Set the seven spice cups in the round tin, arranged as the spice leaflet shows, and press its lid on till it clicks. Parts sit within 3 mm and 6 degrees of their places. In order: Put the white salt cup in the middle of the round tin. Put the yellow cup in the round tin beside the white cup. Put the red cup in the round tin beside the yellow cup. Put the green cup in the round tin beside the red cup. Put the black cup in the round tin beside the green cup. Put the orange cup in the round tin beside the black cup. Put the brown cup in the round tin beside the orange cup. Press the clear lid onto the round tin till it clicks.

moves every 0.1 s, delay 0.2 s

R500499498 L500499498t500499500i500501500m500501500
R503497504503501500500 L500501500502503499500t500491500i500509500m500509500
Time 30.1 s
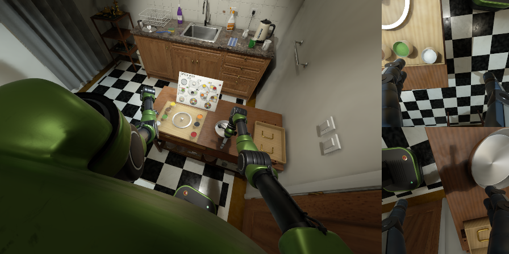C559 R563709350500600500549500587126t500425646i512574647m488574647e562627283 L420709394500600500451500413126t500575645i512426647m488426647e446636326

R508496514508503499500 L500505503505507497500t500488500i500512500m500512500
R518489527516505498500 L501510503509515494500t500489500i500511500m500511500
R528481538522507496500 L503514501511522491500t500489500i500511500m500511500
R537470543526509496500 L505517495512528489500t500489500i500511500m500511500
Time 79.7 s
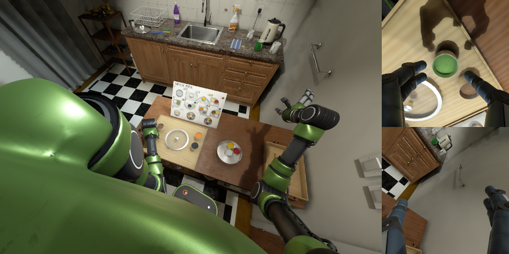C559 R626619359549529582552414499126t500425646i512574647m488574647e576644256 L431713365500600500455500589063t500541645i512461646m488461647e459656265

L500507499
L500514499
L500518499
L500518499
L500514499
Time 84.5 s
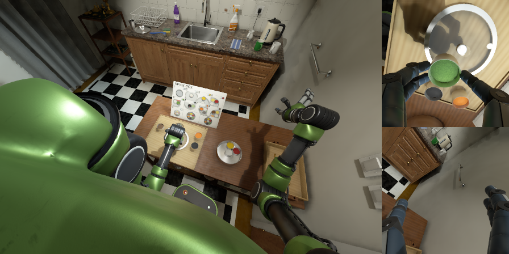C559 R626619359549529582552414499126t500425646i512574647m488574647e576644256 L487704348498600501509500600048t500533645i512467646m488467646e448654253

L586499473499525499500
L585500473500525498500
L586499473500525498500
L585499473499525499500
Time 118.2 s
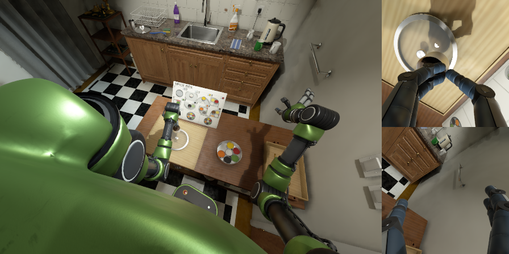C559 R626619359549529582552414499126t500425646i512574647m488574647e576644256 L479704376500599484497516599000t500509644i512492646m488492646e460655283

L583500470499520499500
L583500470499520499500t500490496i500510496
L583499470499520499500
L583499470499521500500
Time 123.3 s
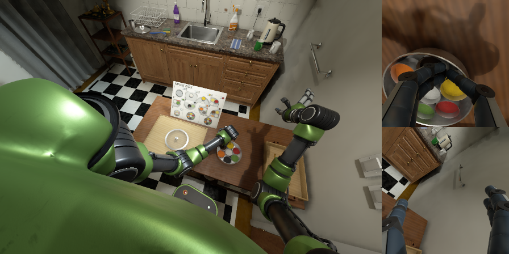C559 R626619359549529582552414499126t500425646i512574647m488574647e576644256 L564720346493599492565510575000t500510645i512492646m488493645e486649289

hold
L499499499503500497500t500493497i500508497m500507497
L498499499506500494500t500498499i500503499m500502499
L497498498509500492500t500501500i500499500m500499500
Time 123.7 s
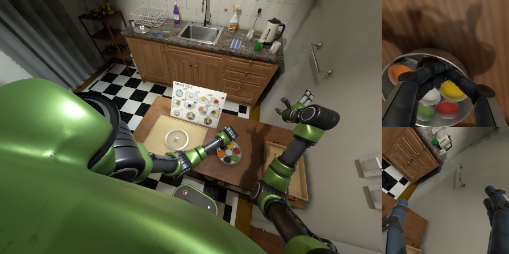C559 R626619359549529582552414499126t500425646i512574647m488574647e576644256 L564720346493600494566509575000t500510645i512492646m488493645e485650289

L497498497510500491500t500502500i500498500m500498500
L497498497510500491500t500502500i500497500m500497500
L498498497509500492500m500498500
L498498498507500494500
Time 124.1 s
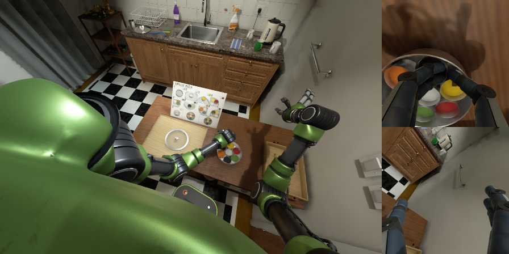C559 R626619359549529582552414499126t500425646i512574647m488574647e576644256 L563720346503600504566495575005t500512645i512490646m488490646e478652284

Lt500501500i500498500m500499500
Li500498500m500498500
Lt500501500
Li500498501m500498501
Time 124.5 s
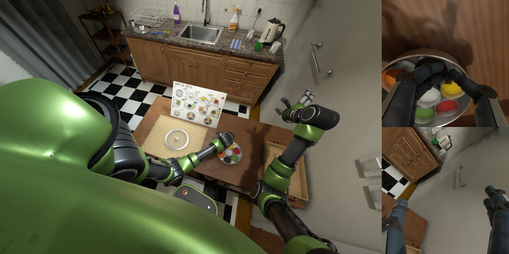C559 R626619359549529582552414499126t500425646i512574647m488574647e576644256 L563720346508599510565487575007t500513645i512489646m488489646e475653281

hold
L499497499
L499491499
L497481500t500509500i500492500m500491500
L493470501500498500500t500511500i500490500m500489500
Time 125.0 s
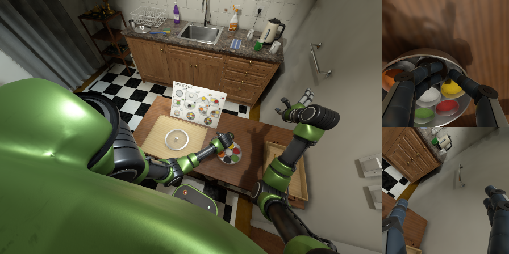C559 R626619359549529582552414499126t500425646i512574647m488574647e576644256 L563719346508599510565487575011t500514645i512486647m488486647e475653281

L479469503499495500500m500491500
L461477505498491501500i500495500
L444488507498487502500
L435495509498485502500
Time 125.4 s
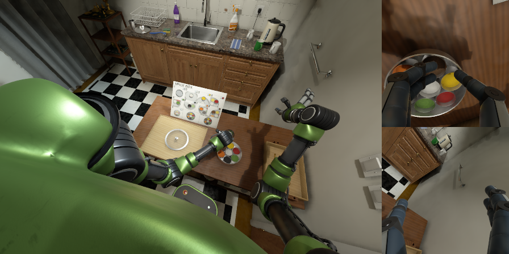C559 R626619359549529582552414499126t500425646i512574647m488574647e575644256 L558710347508599510562487578030t500525645i512477647m488477647e471654279

L432498509498484502500
L432499509498484501500
L432500509497484502500
L432500509497484502500
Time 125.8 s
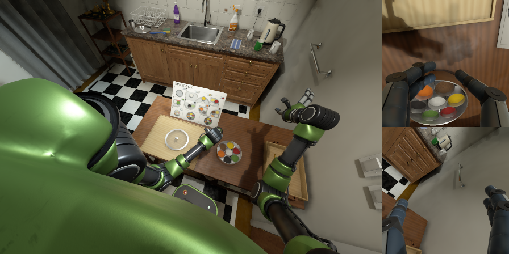C559 R626619359549529582552414499126t500425646i512574647m488574647e576644256 L534709350505600508546491588032t500525645i512476647m488476647e461656273

L432499510497484502500
L432499509498484501500
L432500509498484501500
L431501509498484501500
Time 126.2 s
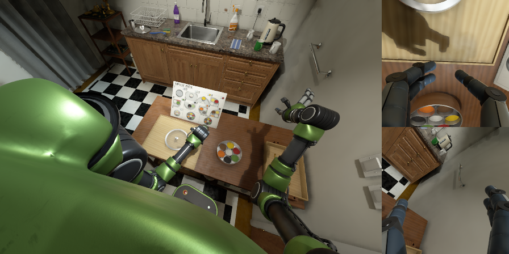C559 R626619359549529582552414499126t500425646i512574647m488574647e576644256 L515709353503600505531494595032t500525645i512476647m488476647e454656266

L432502509498484502500
L432503510497484502500
L434505509497484501500
L439506508498485501500
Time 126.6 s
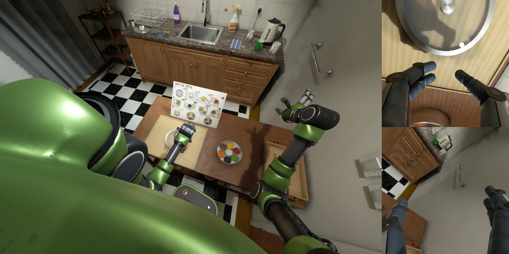C559 R626619359549529582552414499126t500425646i512574647m488574647e576644256 L493710356501600503514497599032t500525645i512476647m488476647e452655259

L449506507498488501500
L462505505499491501500
L476504503
L488502501500497501500
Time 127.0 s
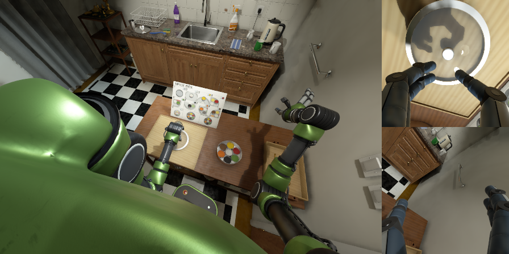C559 R626619359549529582552414499126t500425646i512574647m488574647e576644256 L474712359501600500498500600032t500525645i512476647m488476647e454655257

hold
hold
hold
L499504499
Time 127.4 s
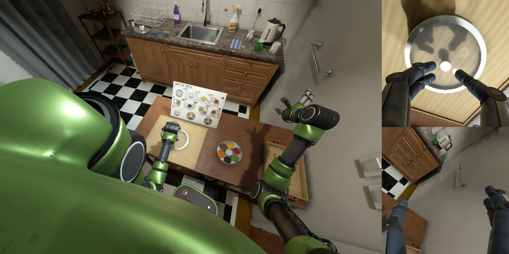C559 R626619359549529582552414499126t500425646i512574647m488574647e576644256 L472712359500600500496500600032t500525645i512476647m488476647e455655257

L499509499
L498516499
L498521500
L498521499
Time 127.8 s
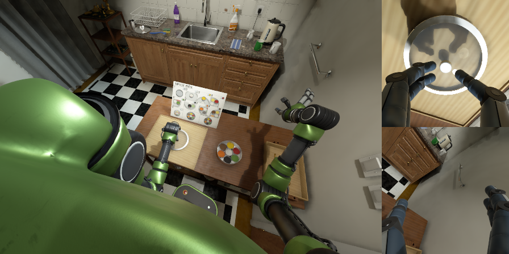C559 R626619359549529582552414499126t500425646i512574647m488574647e576644256 L472716359500600500496500600032t500525645i512476647m488476647e455655257

L499517500
L500510499
L500505499
hold
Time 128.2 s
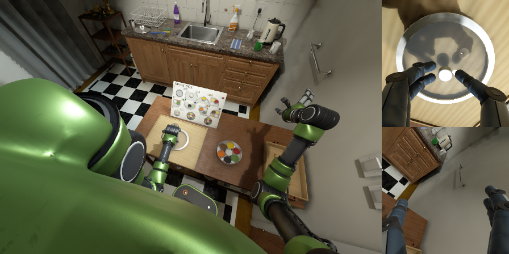C559 R626619359549529582552414499126t500425646i512574647m488574647e576644256 L471721359500600500496500600032t500525645i512476647m488476647e455655258

Lt500497500i500505500m500504500
Lt500496501i500506500m500505500
Li500506500m500505500
Lt500495500i500506500m500505500
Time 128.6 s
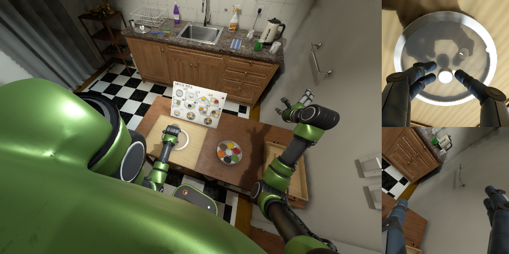C559 R626619359549529582552414499126t500425646i512574647m488574647e576644256 L472722359500600500496500600025t500522646i512480647m488480647e455655258

Lt500494500i500506500m500505500
Lt500499500i500506500m500505500
Li500506500m500501500
Lt500494498i500504499m500504499
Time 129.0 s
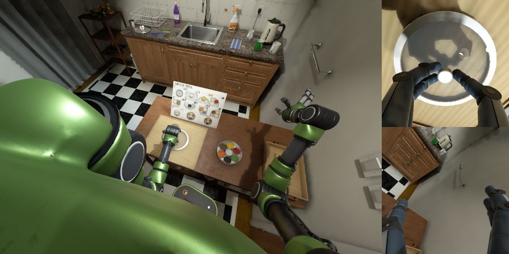C559 R626619359549529582552414499126t500425646i512574647m488574647e576644256 L472722359500600500496500600019t500521646i512486648m488483647e455655258

Lt500485494i500508496m500510496
Lt500478491i500513494m500515494
Lt500483493i500511495m500513495
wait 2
L499494499
L499488499
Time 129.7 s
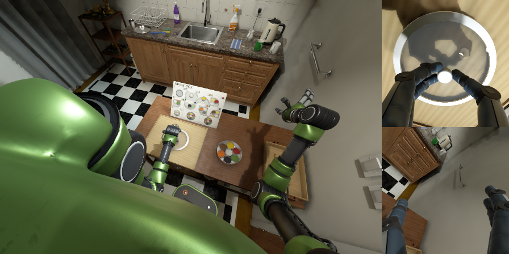C559 R626619359549529582552414499126t500425646i512574647m488574647e576644256 L472722359500600500496500600016t500518645i512487647m488483647e455655258

L500478500
L500472499
L500471499
L500477499t500483493i500513494m500515494
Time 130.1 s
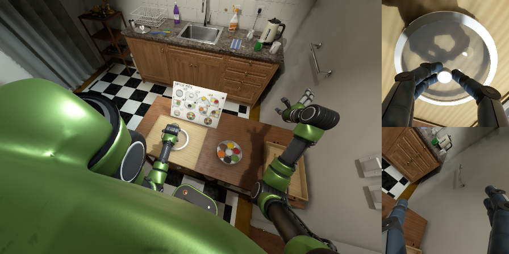C559 R626619359549529582552414499126t500425646i512574647m488574647e576644256 L471715359500600500496500600015t500518645i512487647m488483647e455655257

L500486499t500481492i500514493m500517493
L500493499t500479491i500516493m500518493
Lm500518492
hold
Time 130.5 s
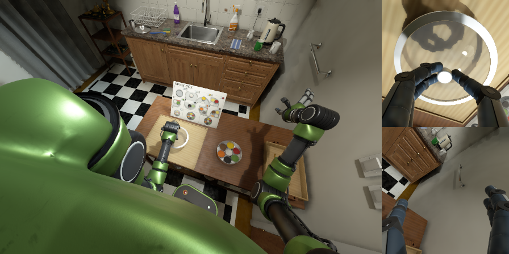C559 R626619359549529582552414499126t500425646i512574647m488574647e576644256 L472711359500600500496500600015t500518645i512488646m488483647e455655257

hold
L504495498
L511492496
L524487492500501500500
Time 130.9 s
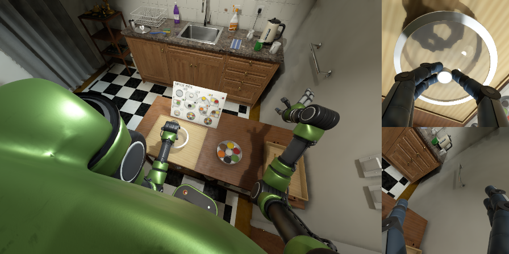C559 R626619359549529582552414499126t500425646i512574647m488574647e576644256 L472710359500600500496500600015t500517645i512488646m488483647e455655257

L537485488
L550487484499502499500
L558492482499502499500
L563496480499502499500
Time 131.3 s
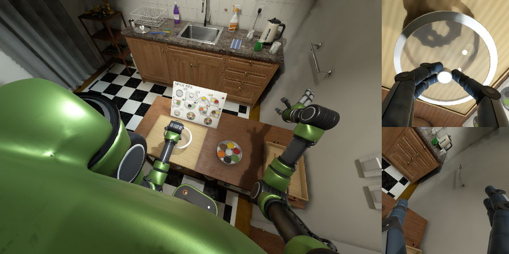C559 R626619359549529582552414499126t500425646i512574647m488574647e576644256 L484706356500600500498500600015t500517645i512488646m488483647e453655258

L566498480500502499500
L567499480500502499500
L566499480499502499500
L566499480499502499500
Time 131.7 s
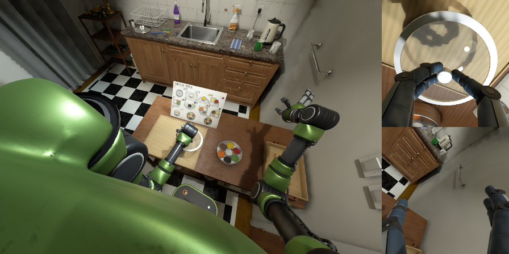C559 R626619359549529582552414499126t500425646i512574647m488574647e576644256 L503706350500600500500500600015t500517645i512488646m488483647e452655263

L566499480499502499500
L566499479499502499500
L566499479499503499500
L566499479
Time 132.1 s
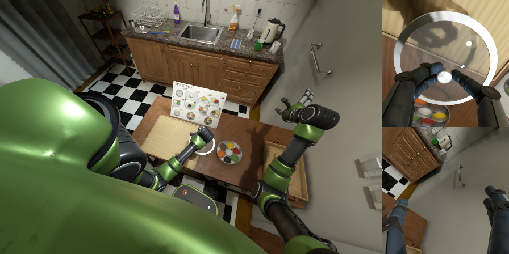C559 R626619359549529582552414499126t500425646i512574647m488574647e576644256 L525706344500600499502501600015t500517645i512488646m488483647e458656271

L566499480499502499500
L565500480499502499500
L563500481499502499500
L559502482499502499500
